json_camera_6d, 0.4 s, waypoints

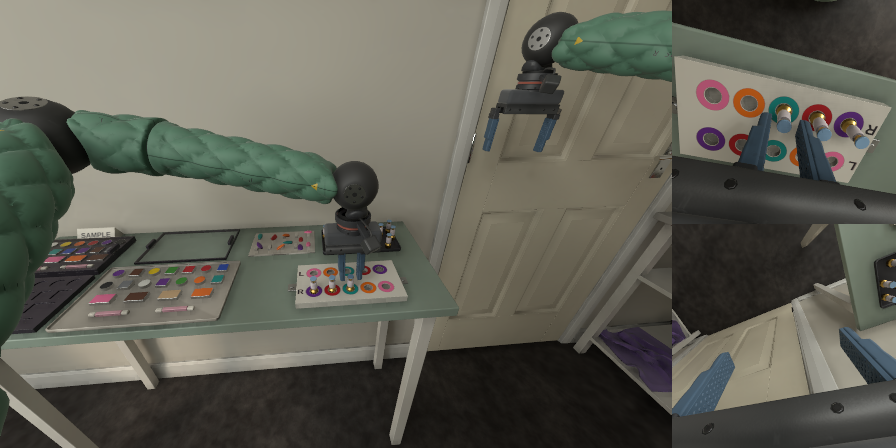R 429 -189 608, 0 87 49, -100 -3 6, 110. L 33 111 560, 0 87 50, -100 4 -8, 27. Camera 434, 0 -87 -49
{"right": {"position": [0.429, -0.189, 0.608], "rotation": [-0.067, 0.491, -0.868, -0.998, -0.032, 0.059], "gripper": 0.110}, "left": {"position": [0.033, 0.111, 0.560], "rotation": [0.091, 0.494, -0.865, -0.996, 0.045, -0.079], "gripper": 0.027}}

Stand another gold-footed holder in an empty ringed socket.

{"right": {"position": [0.429, -0.189, 0.608], "rotation": [-0.067, 0.492, -0.868, -0.998, -0.031, 0.059], "gripper": 0.110}, "left": {"position": [0.042, 0.092, 0.562], "rotation": [0.094, 0.492, -0.865, -0.996, 0.049, -0.080], "gripper": 0.027}}
